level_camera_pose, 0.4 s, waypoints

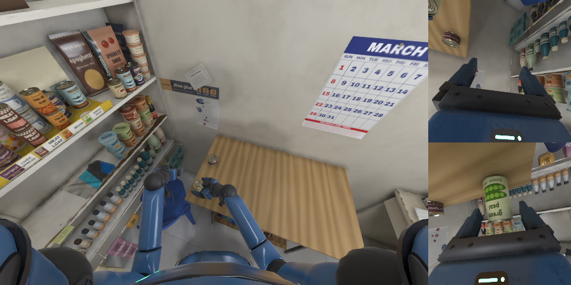R -84 786 367, -66 62 43, -54 0 -84, 82. L -224 696 422, 2 72 70, -100 0 3, 93. Base. Head 0 49. Camera 856, 0 75 66, 100 0 0
R479697342434562543446500416082 L444674355502572570400500503093 B500500500 E500500

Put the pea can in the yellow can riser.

R479697342434562543445500416043 L444674355502571570400500502093
